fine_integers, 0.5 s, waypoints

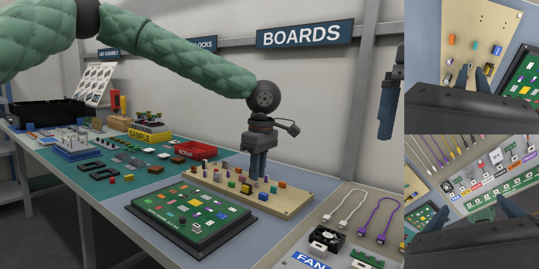R 740 8 231, 0 0 -100, 0 -100 0, 110. L 784 376 44, -1 0 -100, -96 -29 1, 19. Camera 332 -116 308, 48 85 -23, 87 -49 1
74036,774,23069,31393,-5,-38,11000,78386,37636,4399,25144,-18709,-75,1884

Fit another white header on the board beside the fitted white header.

73999,747,23098,31391,-1,-45,11000,78671,37784,1790,25188,-18743,-6,1884
